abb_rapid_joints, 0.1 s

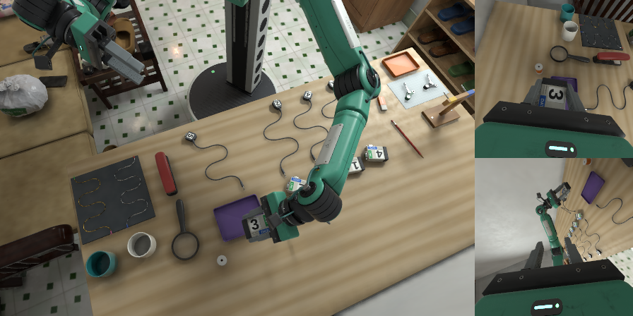R joints 66 1 -37 81 -92 76 -121, 624 163 421, -8 91 -40, 1 -40 -92, 44. L joints 46 55 -30 65 -88 70 -50, 727 524 159, 50 -47 -73, -67 -74 1, 49. Torso joints 641. Camera 835 539 869, -33 -20 -92, -54 84 1
T_ROB_R: MoveAbsJ [66.1,1.0,-36.7,81.1,-92.3,76.0,-121.4], vmax, fine, tool0;
T_ROB_R: g_MoveTo 44.1;
T_ROB_L: MoveAbsJ [46.4,55.0,-29.9,65.5,-88.0,69.7,-50.3], vmax, fine, tool0;
T_ROB_L: g_MoveTo 49.0;
Set_torso [641.1];

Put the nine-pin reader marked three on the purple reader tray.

T_ROB_L: MoveAbsJ [42.2,53.3,-31.0,68.0,-90.0,63.8,-48.3], vmax, fine, tool0;
T_ROB_L: g_MoveTo 39.0;
